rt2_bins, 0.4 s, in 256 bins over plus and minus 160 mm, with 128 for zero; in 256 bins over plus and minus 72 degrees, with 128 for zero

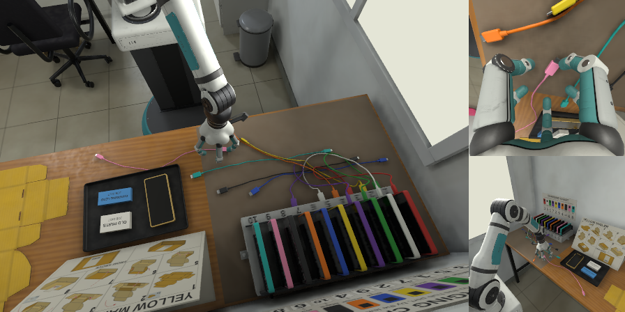R 578 174 848, 7 -13 -99, 80 -58 13, 73, tips 0 -45 147, 43 -14 146, 26 36 146, -26 37 146, -43 -14 146. Base. Camera 937 183 1599, -38 6 -92, 20 98 -2

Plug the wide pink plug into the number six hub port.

0 129 134 140 129 133 127 136 128 128 128 128 128 128 128 128 128 128 128 128 128 128 128 128 128 128
